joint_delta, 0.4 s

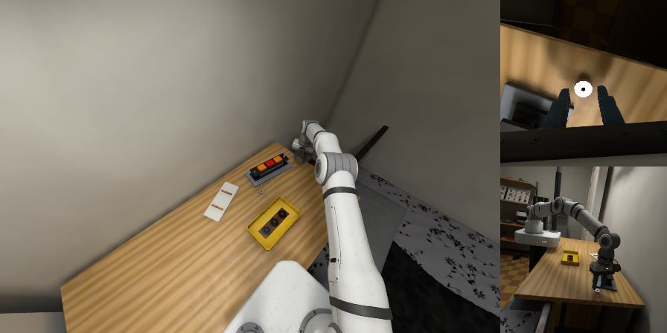R joints -39 73 40 0 67 -159, 644 464 920, -1 -1 -100, 31 -95 1, 36. Torso joints 606. Base. Head 45 50. Camera -22 204 1633, 46 45 -77, 71 -71 0

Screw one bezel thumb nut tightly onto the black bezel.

R500518490500491501500 B500500500
